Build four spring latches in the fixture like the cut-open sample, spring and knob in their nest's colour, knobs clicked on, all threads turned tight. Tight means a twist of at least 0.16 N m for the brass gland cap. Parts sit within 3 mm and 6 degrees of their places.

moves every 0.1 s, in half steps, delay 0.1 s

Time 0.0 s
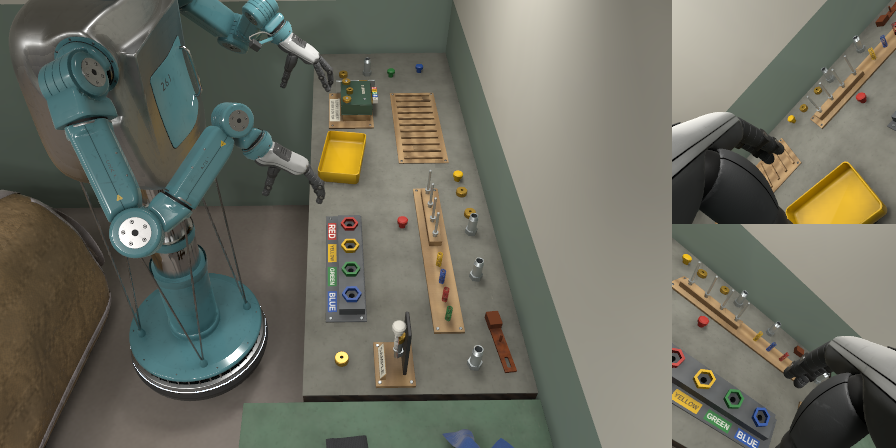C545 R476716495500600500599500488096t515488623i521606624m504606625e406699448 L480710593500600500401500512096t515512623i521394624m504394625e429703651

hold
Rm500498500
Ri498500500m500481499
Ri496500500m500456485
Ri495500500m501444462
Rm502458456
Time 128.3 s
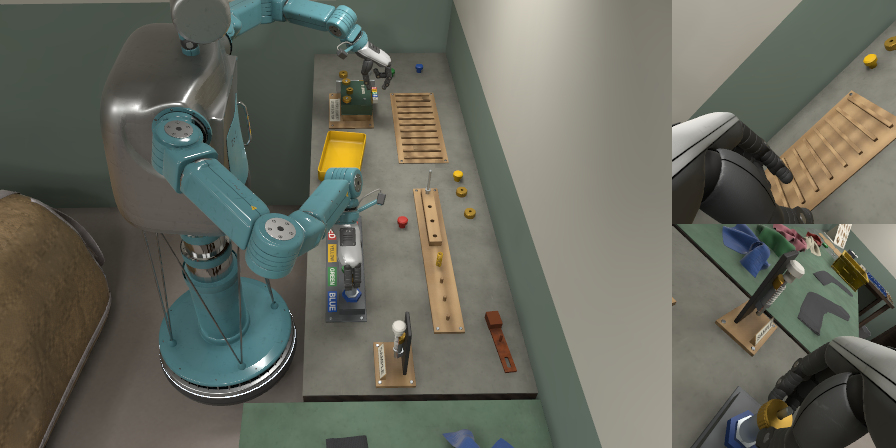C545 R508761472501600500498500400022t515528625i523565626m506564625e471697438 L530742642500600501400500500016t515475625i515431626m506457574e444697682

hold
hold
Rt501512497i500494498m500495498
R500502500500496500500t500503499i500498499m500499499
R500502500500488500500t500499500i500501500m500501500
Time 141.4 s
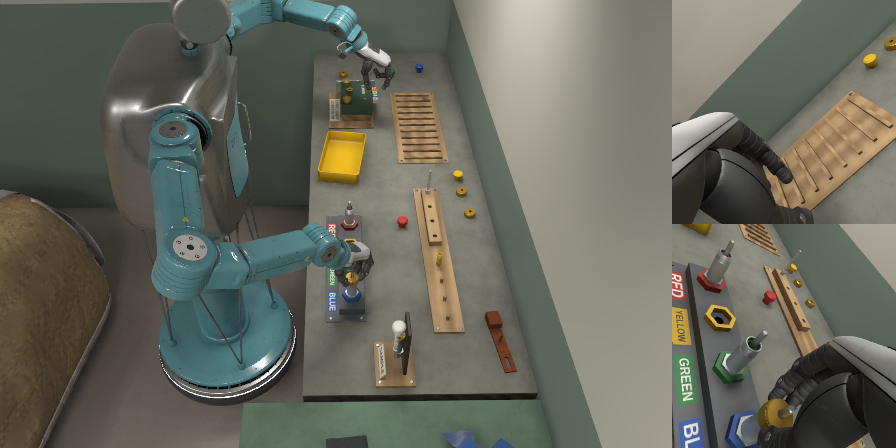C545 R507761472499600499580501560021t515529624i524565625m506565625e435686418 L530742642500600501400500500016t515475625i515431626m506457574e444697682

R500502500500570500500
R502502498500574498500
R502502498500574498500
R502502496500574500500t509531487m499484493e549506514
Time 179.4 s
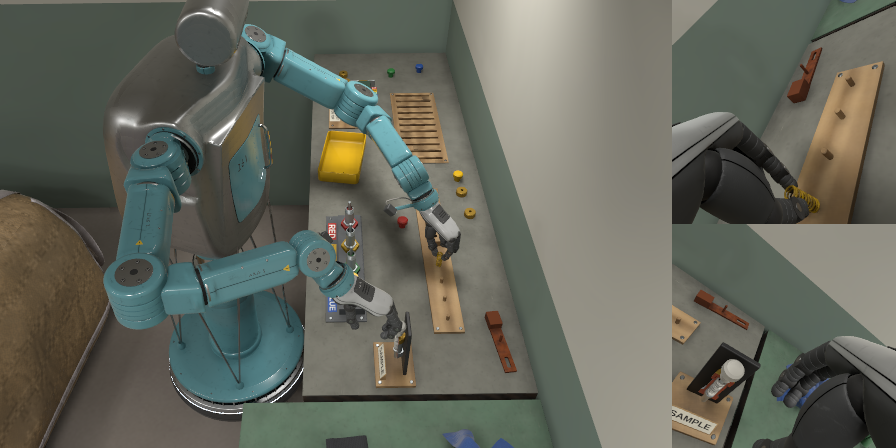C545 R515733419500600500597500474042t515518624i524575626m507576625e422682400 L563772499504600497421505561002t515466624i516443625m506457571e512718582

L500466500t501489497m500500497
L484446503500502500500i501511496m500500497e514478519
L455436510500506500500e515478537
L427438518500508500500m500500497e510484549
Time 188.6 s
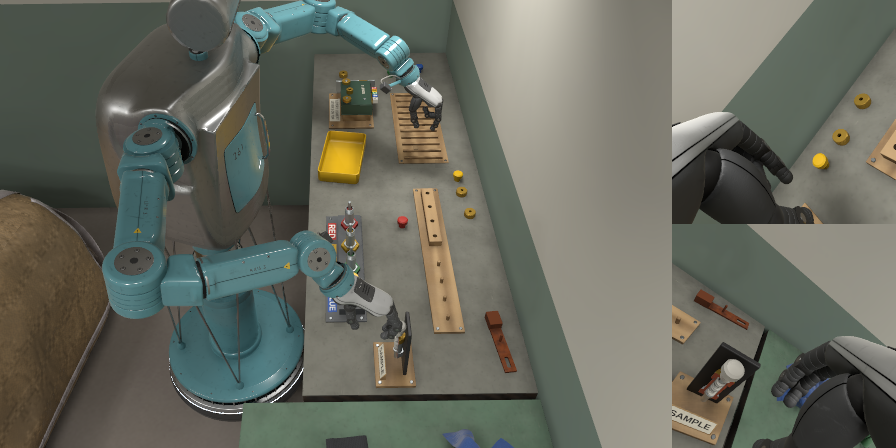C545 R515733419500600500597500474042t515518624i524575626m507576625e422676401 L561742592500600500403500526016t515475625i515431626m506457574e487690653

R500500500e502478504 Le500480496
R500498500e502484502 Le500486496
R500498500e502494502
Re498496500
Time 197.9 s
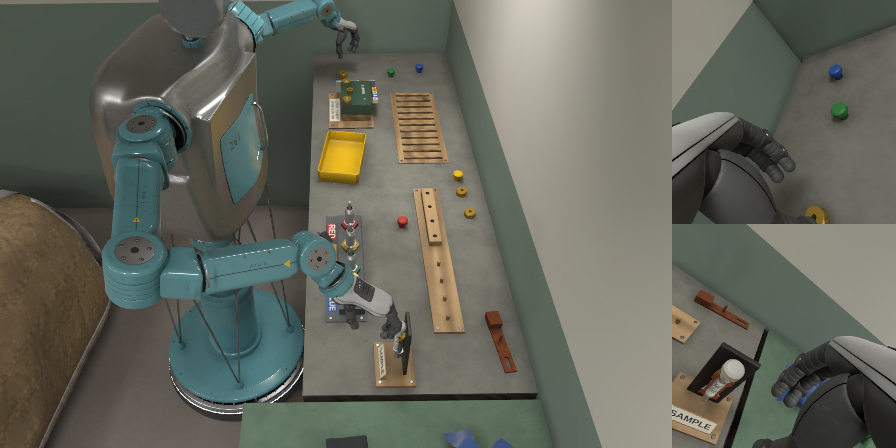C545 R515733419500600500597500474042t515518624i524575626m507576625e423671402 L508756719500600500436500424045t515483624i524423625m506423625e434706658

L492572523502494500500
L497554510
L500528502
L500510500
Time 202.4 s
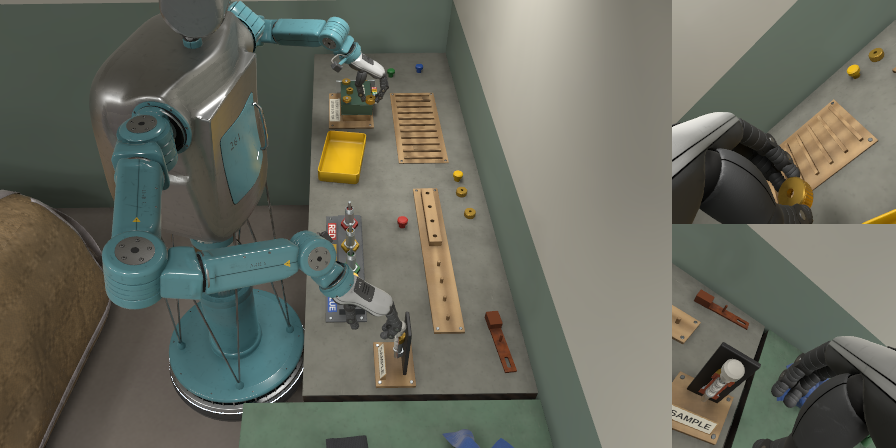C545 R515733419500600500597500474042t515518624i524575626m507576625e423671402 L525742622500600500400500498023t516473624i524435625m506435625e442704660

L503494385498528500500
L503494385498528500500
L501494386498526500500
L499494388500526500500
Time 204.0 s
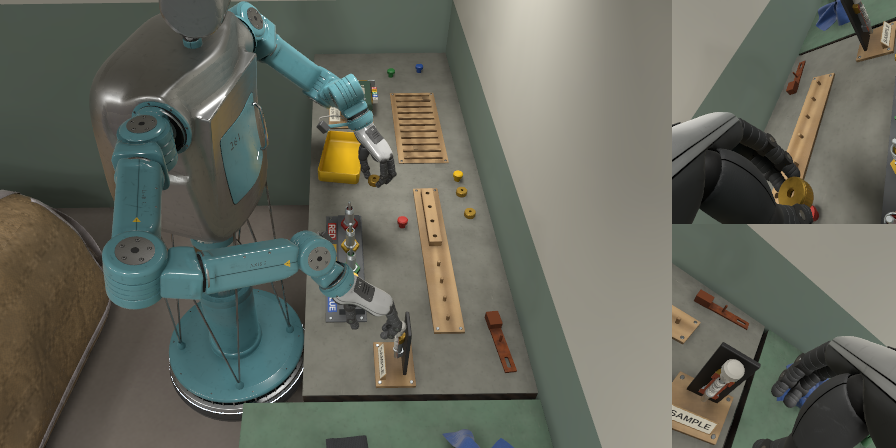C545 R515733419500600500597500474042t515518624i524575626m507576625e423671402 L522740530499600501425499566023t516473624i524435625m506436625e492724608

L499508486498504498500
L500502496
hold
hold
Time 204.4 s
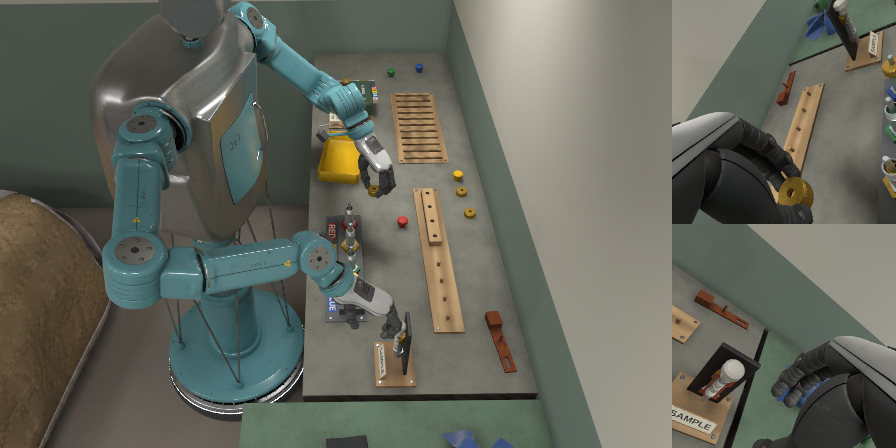C545 R515733419500600500597500474042t515518624i524575626m507576625e423671402 L522741526500600500427500568023t516473624i524435625m506436625e491725607

hold
hold
L500500502
hold
L500498502
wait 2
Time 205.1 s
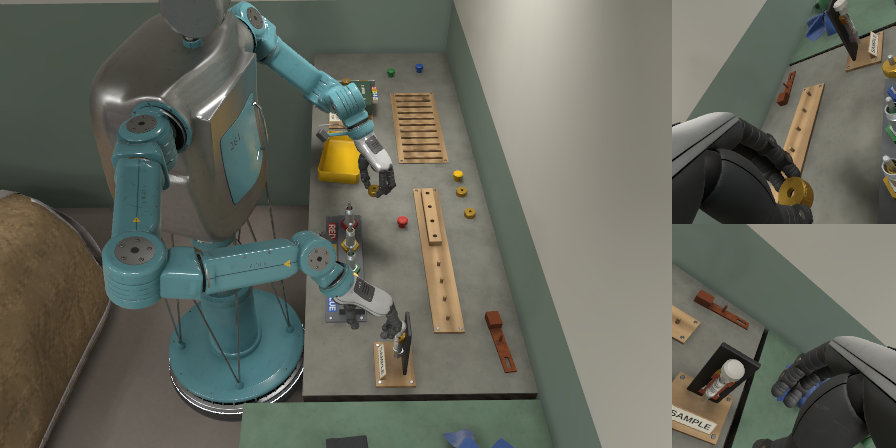C545 R515733419500600500597500474042t515518624i524575626m507576625e423671402 L522741527500600500427500568023t516473624i524435625m506436625e491725608

hold
R500502500 L500502500
Re502494502 Le494494502
R500502500e504486502 L500502500e488486505
Re504478504 Le485478507
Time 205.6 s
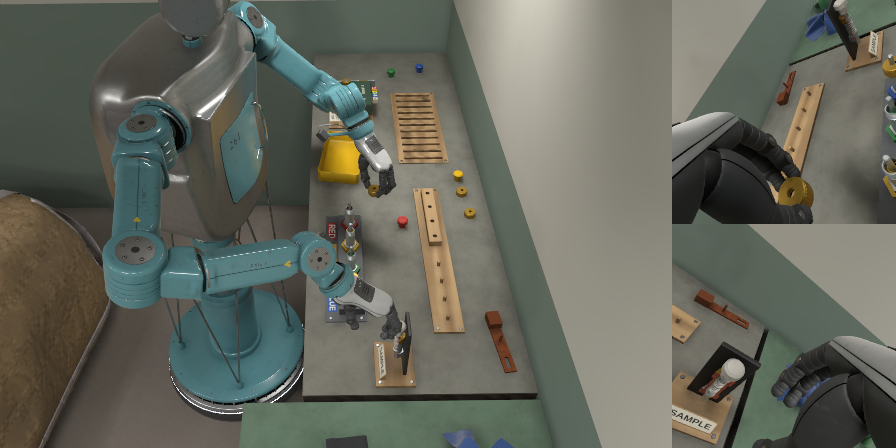C545 R515733419500600500597500474042t515518624i524575626m507576625e423670402 L522741527500600500427500568023t516473624i524435625m506436625e491725608

Re506476504 Le483474507
Re506474506 Le481470508
Re508472505 Le481468508
Re508474505 Le483470507
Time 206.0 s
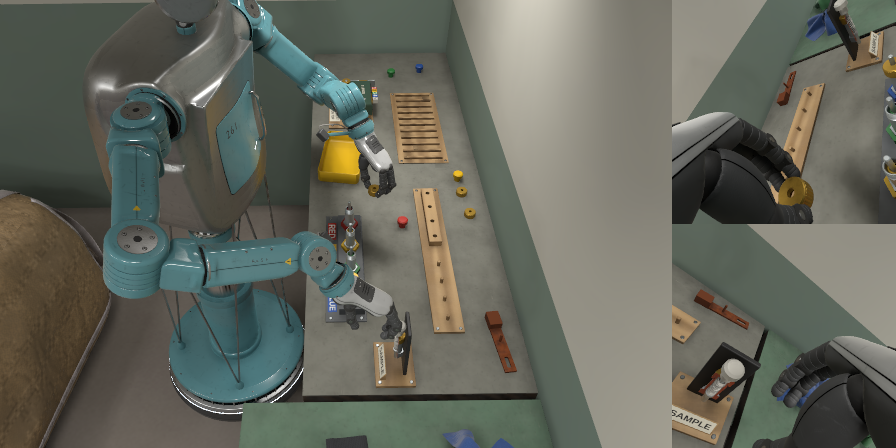C545 R515733419500600500597500474042t515518624i524575626m507576625e424665403 L522741527500600500427500568023t516473624i524435625m506436625e488719609

R500500500e506478506 Le484474505
Re504482504 L500498500e488480503
R500498500 Le492486503
hold
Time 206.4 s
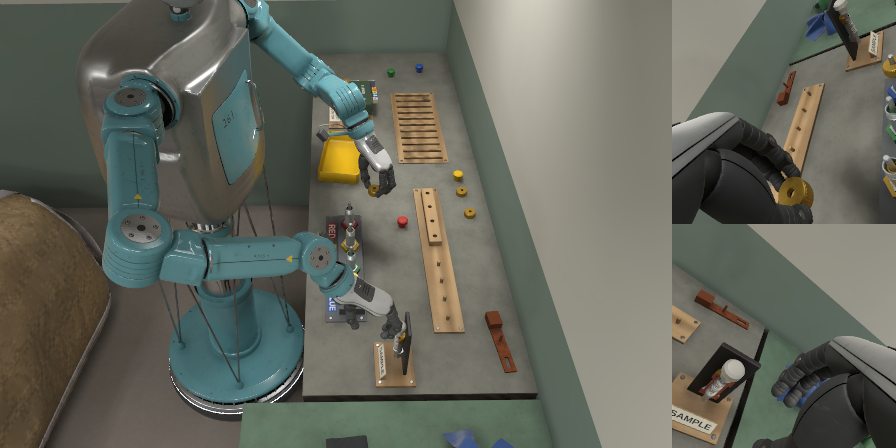C545 R515733419500600500597500474042t515518624i524575626m507576625e426660404 L522741527500600500427500568023t516473624i524435625m506436625e484713610

hold
hold
Le515486507
Le536462521
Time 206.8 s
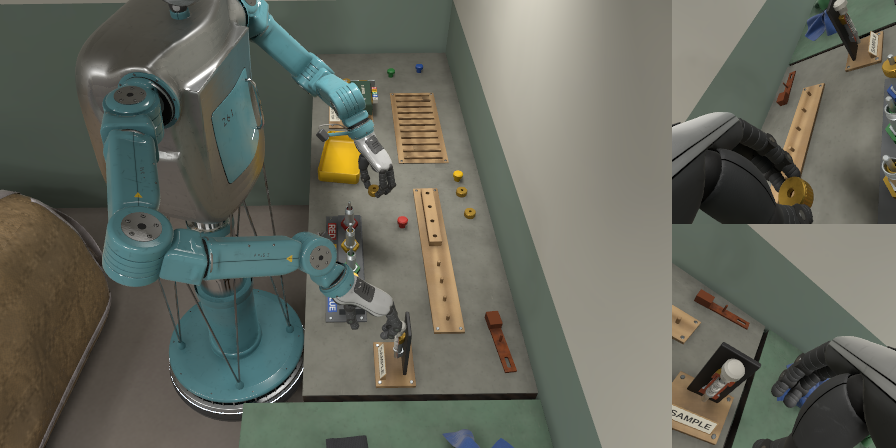C545 R515733419500600500597500474042t515518624i524575626m507576625e426660404 L522741527500600500427500568023t516473624i524435625m506436625e484713610

Le552444528
Le554436526
Le552432520
Le549430514
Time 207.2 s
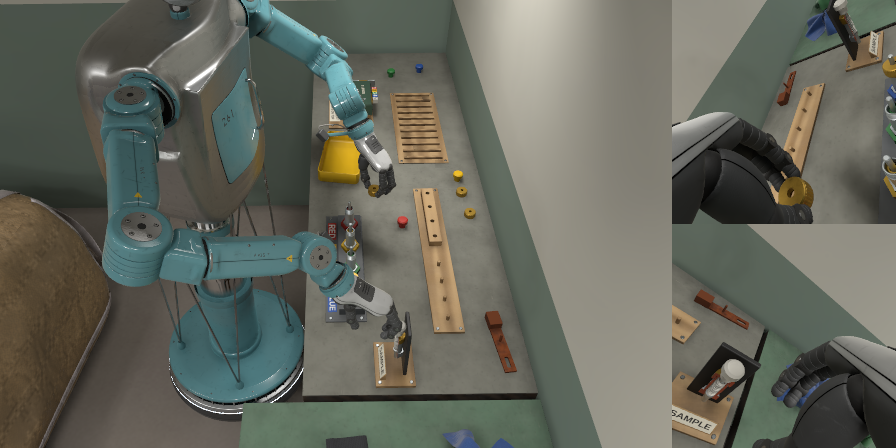C545 R515733419500600500597500474042t515518624i524575626m507576625e426660404 L522741527500600500427500568023t516473624i524435625m506436625e493703615

Le547430508
Le542430503
L500498500e538428497
Le535428491
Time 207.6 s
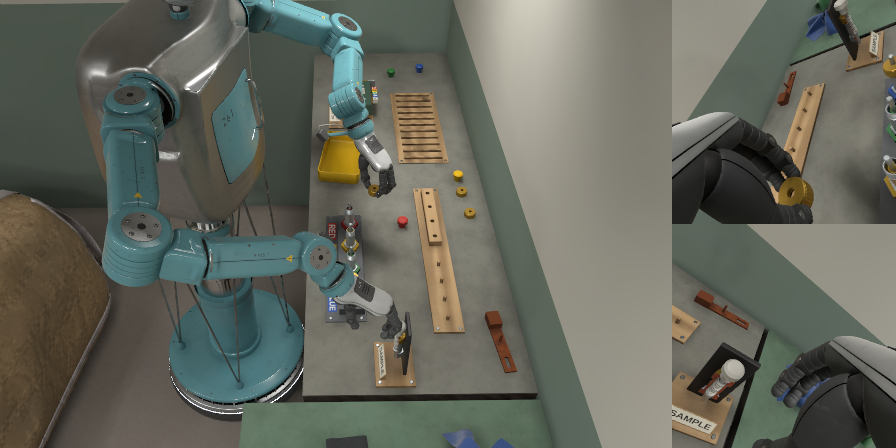C545 R515733419500600500597500474042t515518624i524575626m507576625e426660404 L523741527500600500427500568023t516473624i524435625m506436625e502689617

Le533428487
Le531428482
Le526426478
Le522428472
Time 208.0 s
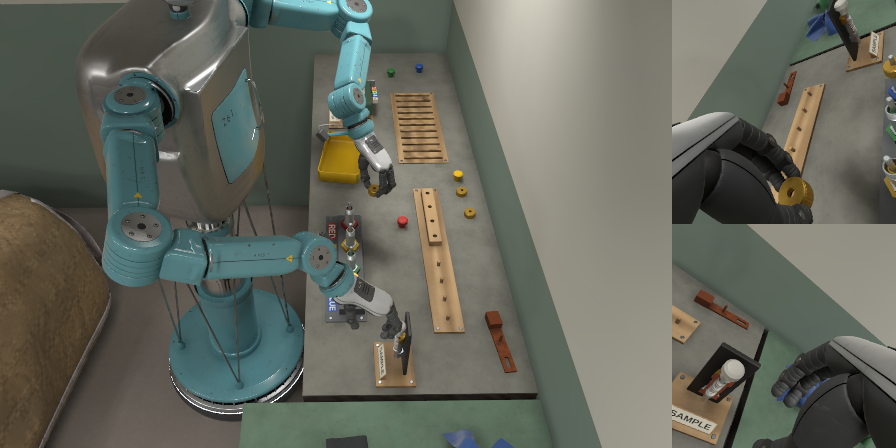C545 R515733419500600500597500474042t515518624i524575626m507576625e426660404 L522741527500600500427500568023t516473624i524435625m506436625e509674615

Le519426466
Le517424461
L500500500500498500500e513432459
L496500500500488500500e506468471
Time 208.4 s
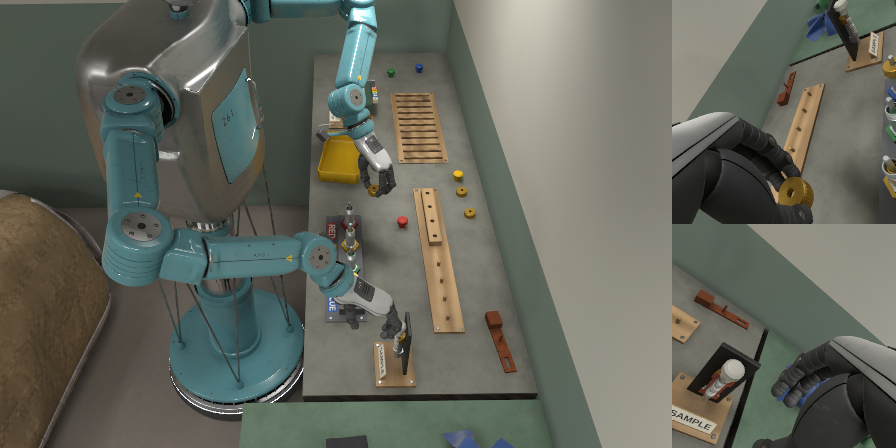C545 R515733419500600500597500474042t515518624i524575626m507576625e426660404 L522741527500600500426500567023t516473624i524435625m506436625e514656606

L492502503500476502500
L486504503500464502500
L482506503502454500500e504524470
L482504503502448500500e503526462
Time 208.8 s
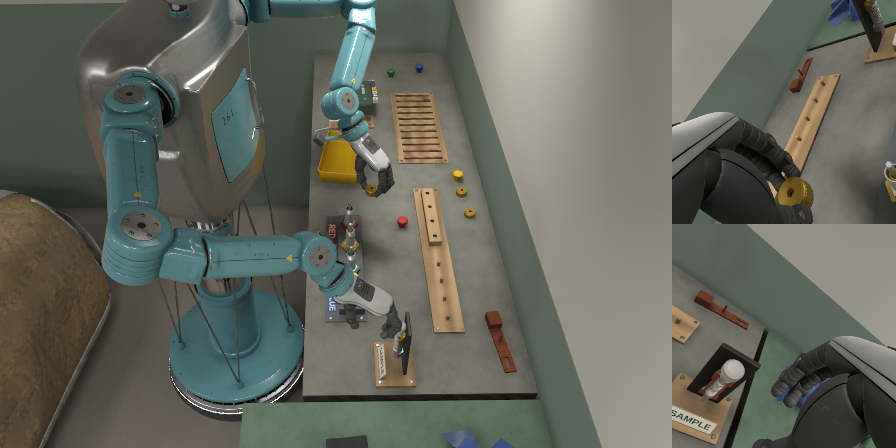C545 R515733419500600500597500474042t515518624i524575626m507576625e426660404 L520742527499600500415500552023t516473624i524435625m506436625e514657604

L482504503502446500500e501528460
L480506506500444500500e499532458
L480506506500444500500e497532456
L480506504500446500500e495534456
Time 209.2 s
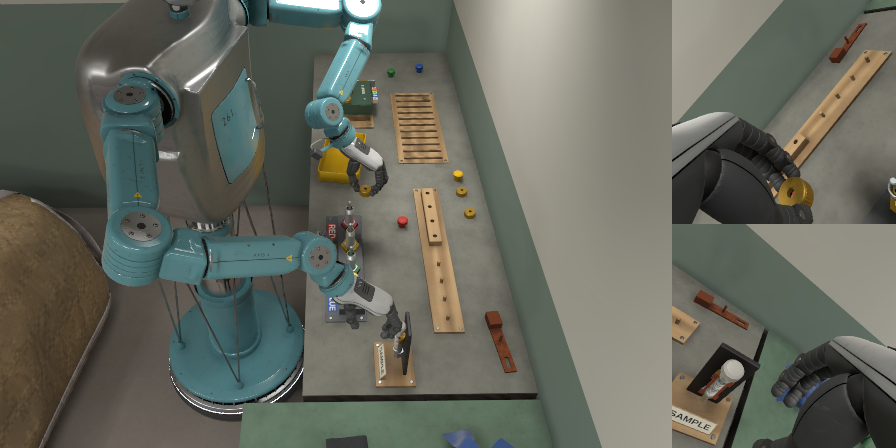C545 R515733419500600500597500474042t515518624i524575626m507576625e426660404 L516743528499600500401499515023t516473624i524435625m506436625e514663596

L482506503502446500500e495528458
L482506503502446500500e492524452
R500500500 L480506504502444500500e491524457
L480506504500444500500e489530463
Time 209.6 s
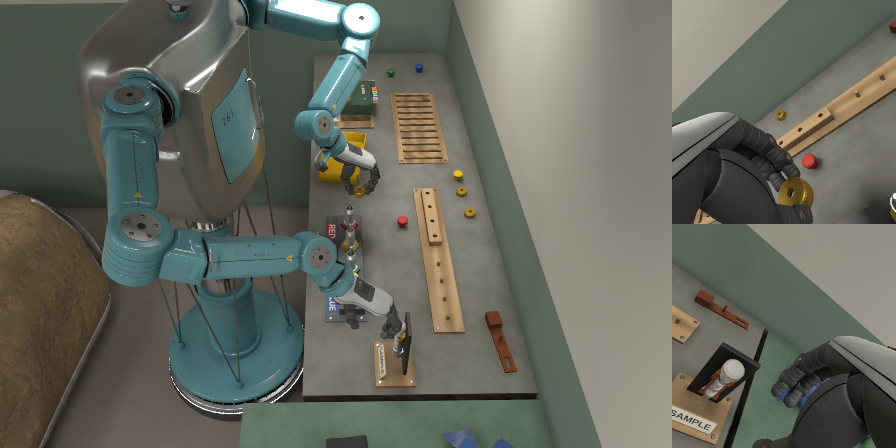C545 R515733419500600500597500474042t515518624i524575626m507576625e426660404 L513744529499600500403500476023t516473624i524435625m506436625e513669587

L482506505500446500500e488532469
L484506505500448500500
L484506503502452500500
L486504503502462500500
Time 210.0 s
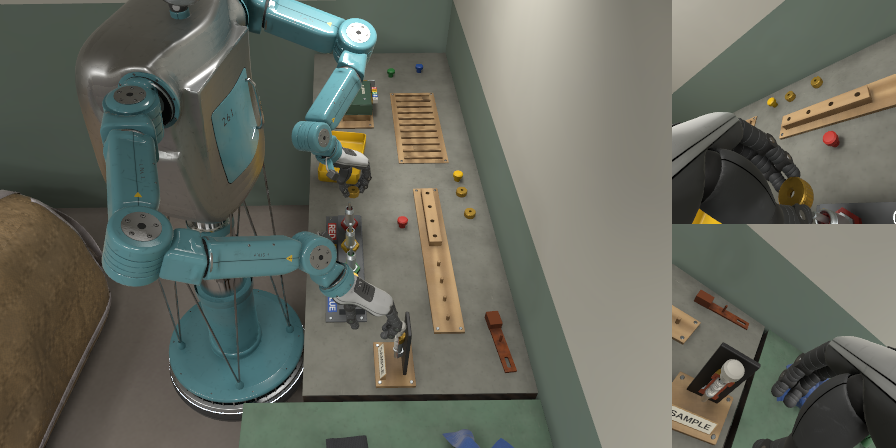C545 R515733419500600500597500474042t515518624i524575626m507576625e426660404 L509745530499600500419499441023t516473624i524435625m506436625e511675580

L490502503500474500500
hold
L498502500500496500500
hold
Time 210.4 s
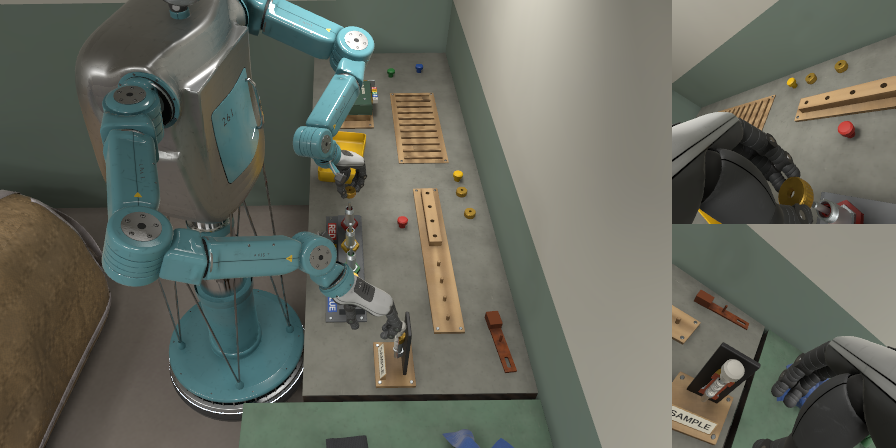C545 R515733419500600500597500474042t515518624i524575626m507576625e426660404 L507746531499600500430500429023t516473624i524435625m506436625e509679578

hold
hold
L500512502
L500524502498500498500
L500528502
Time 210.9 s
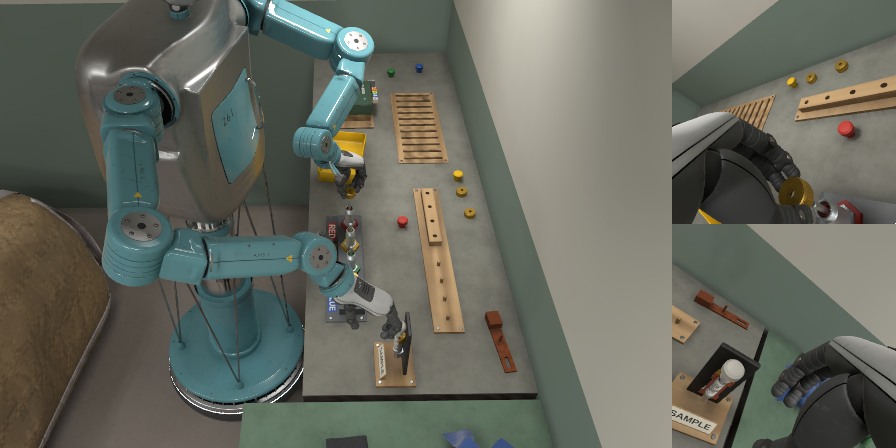C545 R515733419500600500597500474042t515518624i524575626m507576625e426660404 L507747531500600500430500429023t516473624i524435625m506436625e509679578

L500524502
L500522500
L500520498
L500520500500500498500e498504494
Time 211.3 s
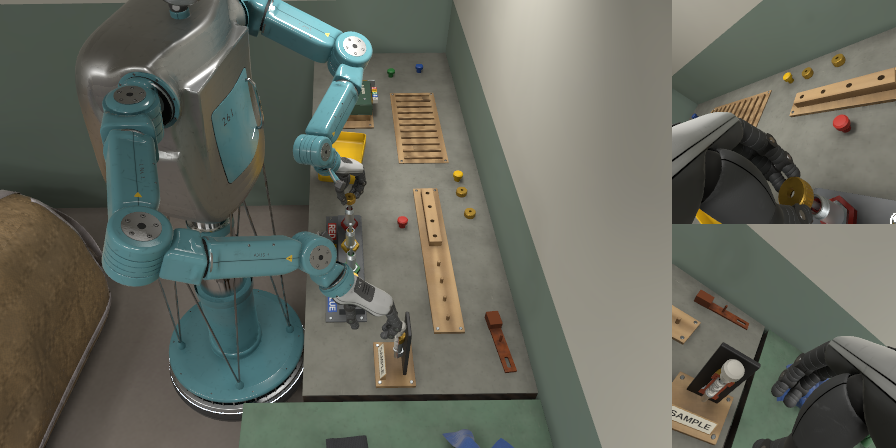C545 R515733419500600500597500474042t515518624i524575626m507576625e426660404 L507752531500600500430500429023t516473624i524435625m506436625e508682578

L498518502
L500510500
L500504500
hold
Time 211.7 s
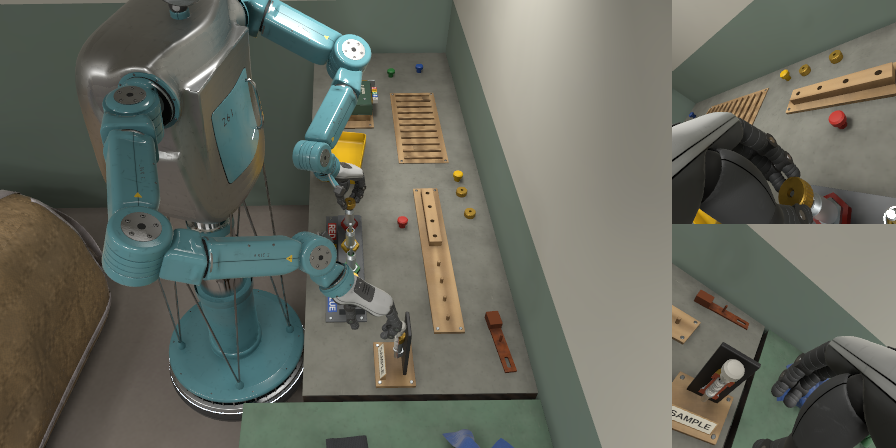C545 R515733419500600500597500474042t515518624i524575626m507576625e426660404 L507756531501600499430500429023t516473624i524435625m506436625e507683577

hold
L500508500
L500514500
L500516500
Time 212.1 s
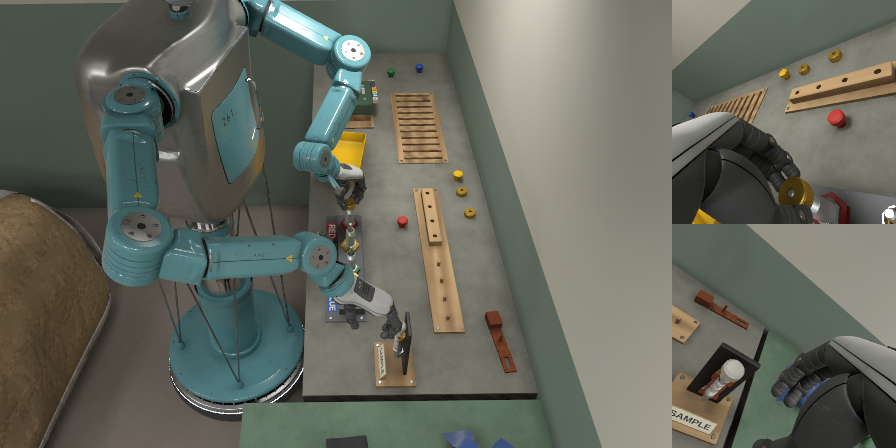C545 R515733419500600500597500474042t515518624i524575626m507576625e426660404 L507757531501600500430500429023t516473624i524435625m506436625e507684577

L500514500
hold
hold
Lt500488497i499505499
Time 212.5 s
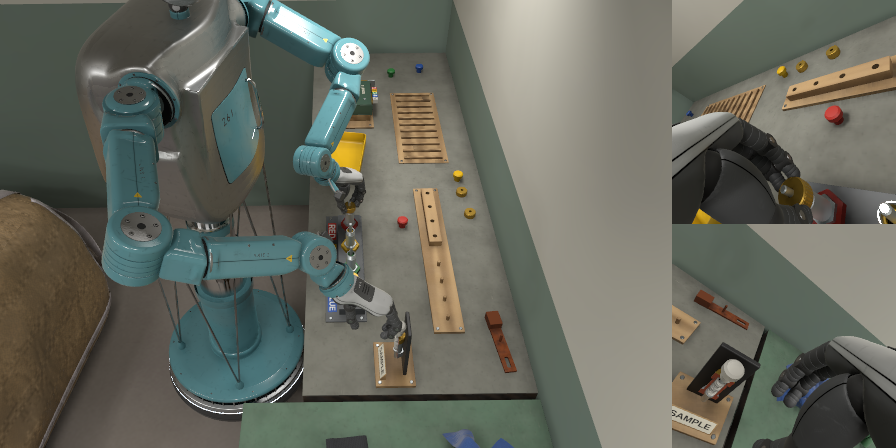C545 R515733419500600500597500474042t515518624i524575626m507576625e426660404 L507759531501600500430500429023t516473624i524435625m506436625e506685577

L500502500
hold
L500502500500514500500t501485496i499506499m499506498
L500502500500540500500t501484495i499507498
L502502502500568500500m500507497
L502502502500594502500e522468548
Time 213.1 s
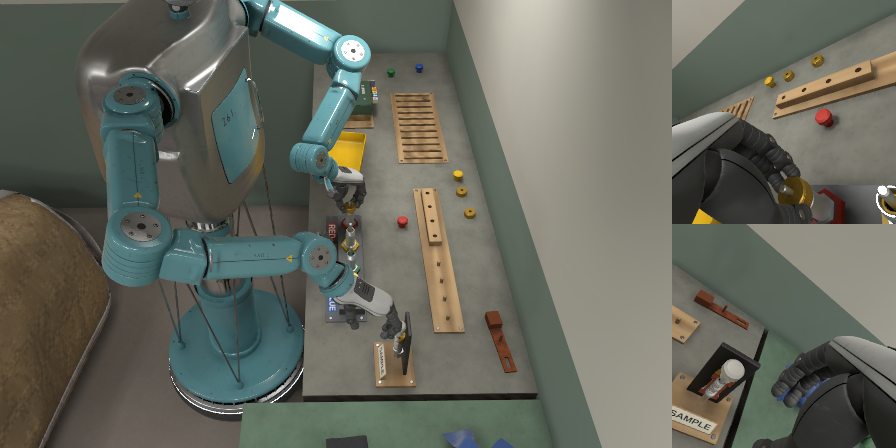C545 R515733419500600500597500474042t515518624i524575626m507576625e426660404 L507759531501600499418500443022t516472624i524435625m506436625e507684578

L502502500500610500500
L502502500500616500500
L500502500500618502500e515460587
L500502500500618502500e501484610
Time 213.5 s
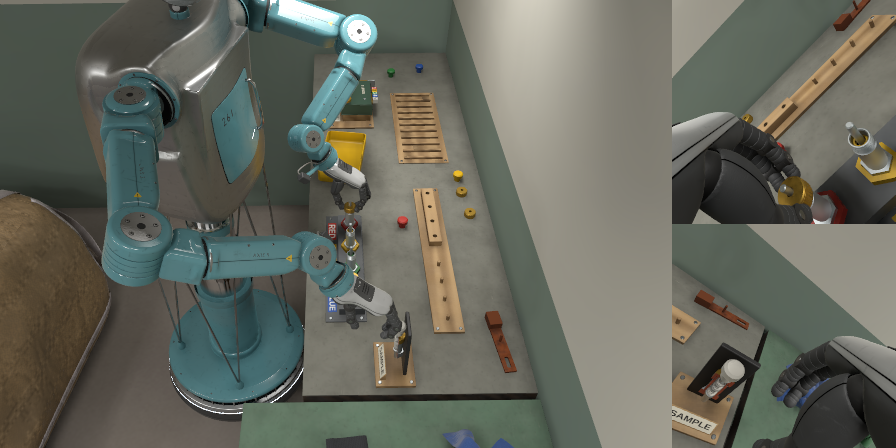C545 R515733419500600500597500474042t515518624i524575626m507576625e426660404 L508759531500600499401500516022t516472624i524435625m506436625e512676589

L500502500498616500500e493490609
L500500500498616498500
L500500498498618500500e510430519
L500502498498618500500
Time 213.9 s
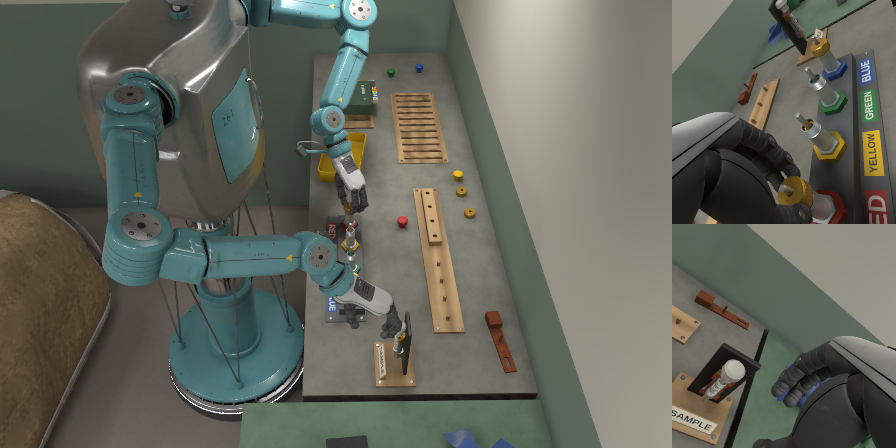C545 R515733419500600500597500474042t515518624i524575626m507576625e426660404 L507759531500600500445500584022t516472624i524435625m506436625e512671608

L500500498500616502500
L500500496500614500500
L500500496500616500500e505468415
L498500498500616502500e501506432
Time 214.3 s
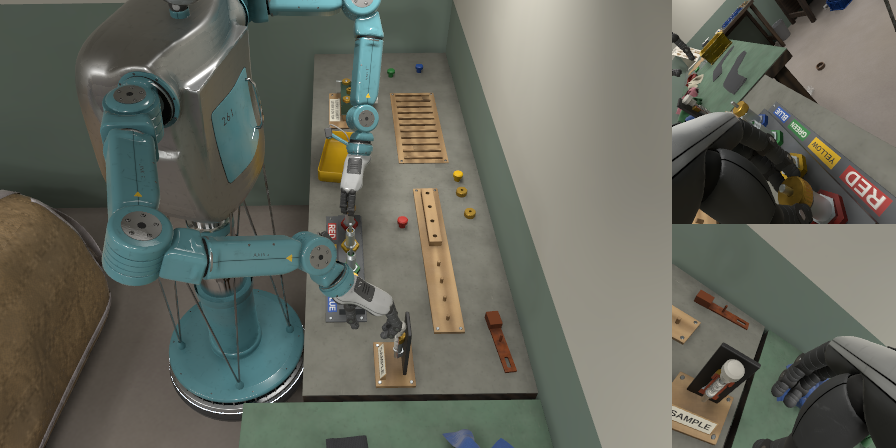C545 R515733419500600500597500474042t515518624i524575626m507576625e426660404 L508759530500600499525501597022t516472624i524435625m506436625e515655598

L498502502502616502500e498536446
L498502498500616500500e494558452
L498502498500616500500e488566453
L498502498502616498500e482570449
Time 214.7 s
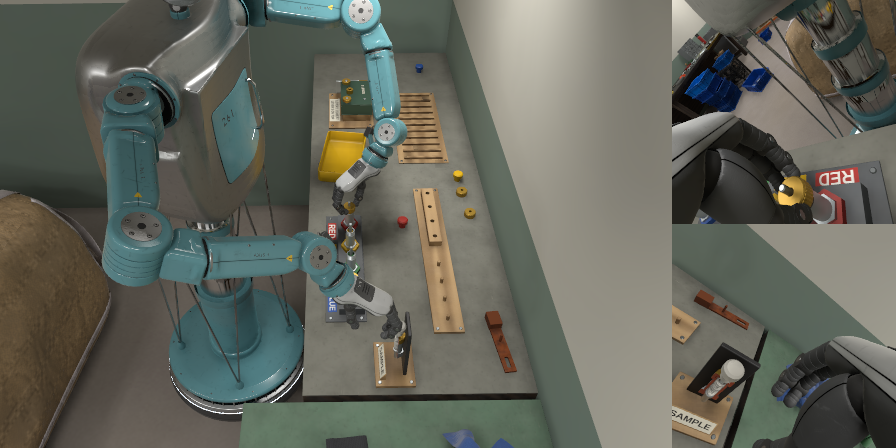C545 R515733419500600500597500474042t515518624i524575626m507576625e426660404 L507759530499600500589501546022t516472624i524435625m506436625e514660586

L498502498502614498500e477568442
L498502500502614500500e473554436
L498502500500614500500
L498502498500616500500e475522442
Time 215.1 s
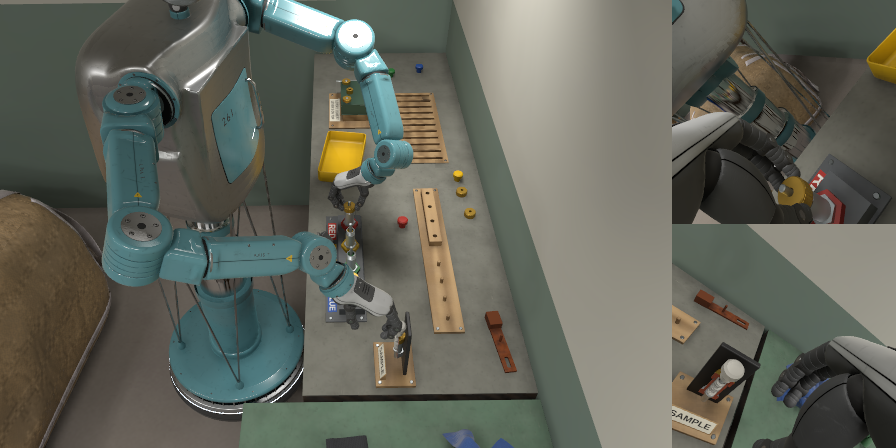C545 R515733419500600500597500474042t515518624i524575626m507576625e426660404 L507759531500600501594501466022t516472624i524435625m506436625e510673575

L498502500500616500500t499485496m500506498e477530464
L498502500500616500500e481538485
L498502500500604498500e488532499
L498502498500584498500e492524505
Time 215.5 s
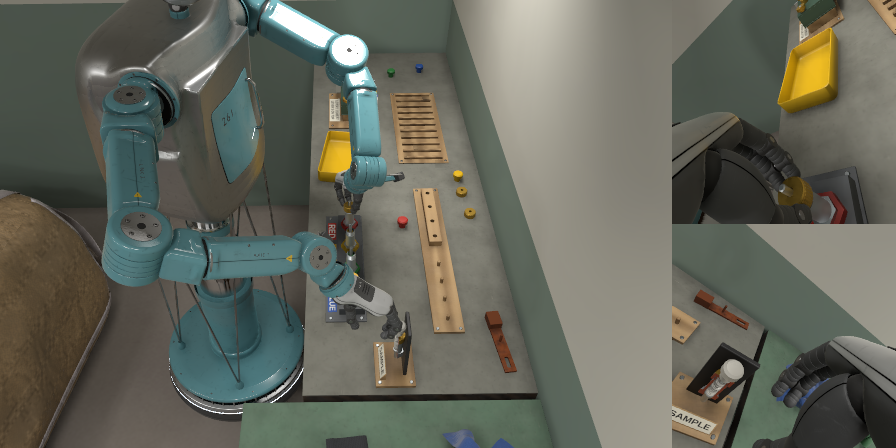C545 R515733419500600500597500474042t515518624i524575626m507576625e426660404 L507759531500600501539501408022t516472624i524435625m506436625e506678567

L498502498500556500500
L498502498500526500500
hold
hold
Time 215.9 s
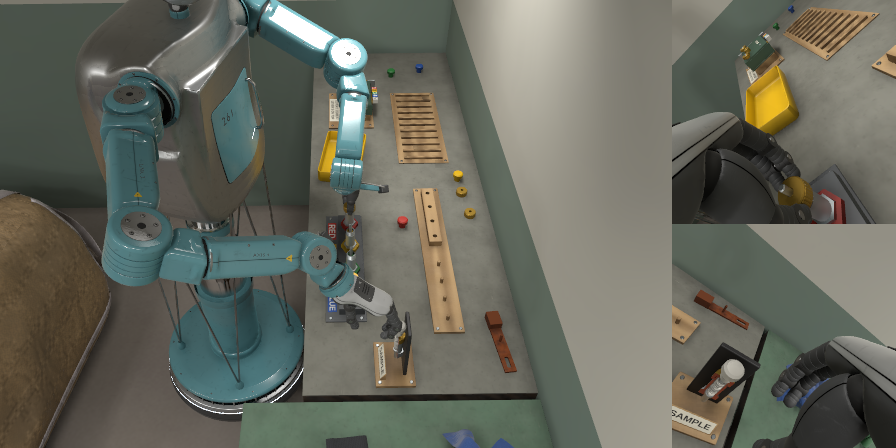C545 R515733419500600500597500474042t515518624i524575626m507576625e426660404 L507760531501600501506501400022t515472624i524435625m506436625e505680567

L500500500498526500500
L500498500498554500500
L500498500500582500500
L500500500500602500500
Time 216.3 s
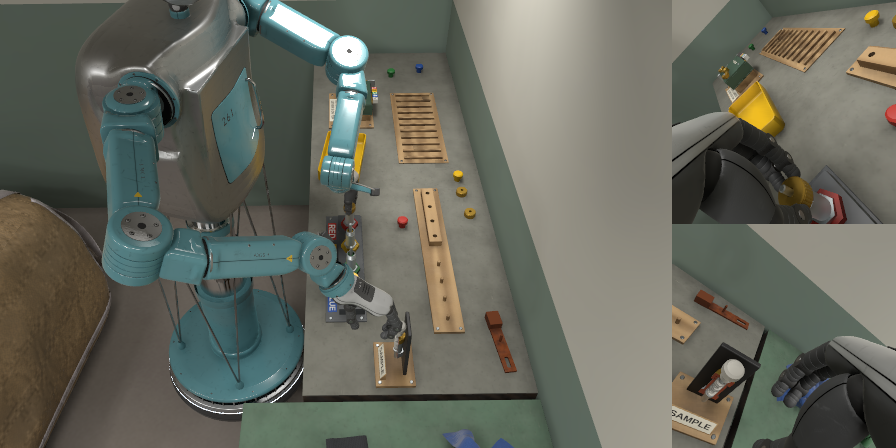C545 R515733419500600500597500474042t515518624i524575626m507576625e426660404 L507759531501600500472500404022t515472624i524435625m506436625e506677567

L502500500500612500500e518468519
L502500502500614500500e519482541
L502500502500614500500e519504567
L502500502500612500500e517510583
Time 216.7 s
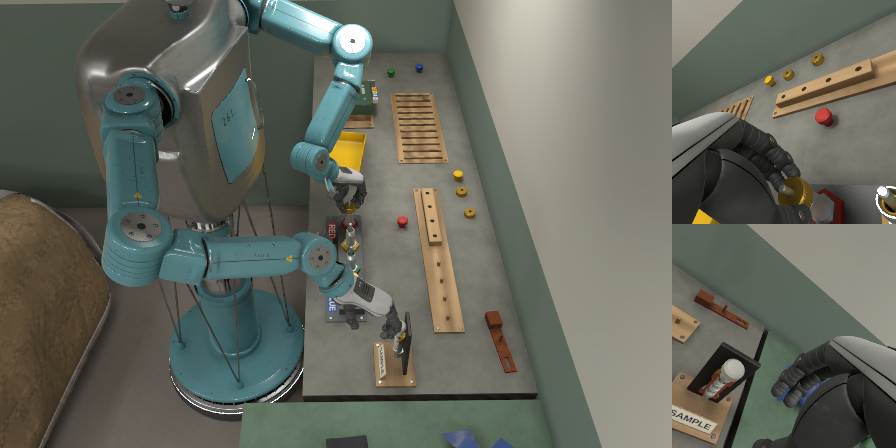C545 R515733419500600500597500474042t515518624i524575626m507576625e426660404 L507759531500600499416500446022t515472624i524435625m506436625e509673571

L502500500498612500500e517492583
L502498500498610500500
L502500500500594500500
L502500500500572500500e509466543
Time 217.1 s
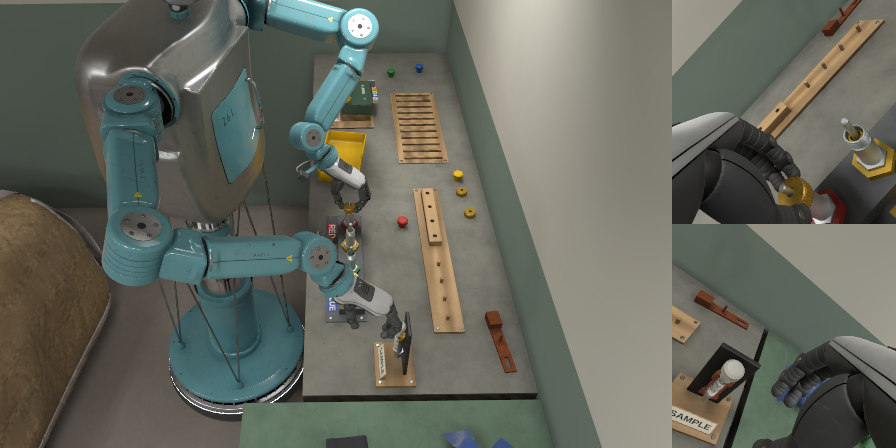C545 R515733419500600500597500474042t515518624i524575626m507576625e426660404 L507759531500600499402500521022t515472624i524435625m506436625e513671587

L502498500498540500500
hold
hold
hold
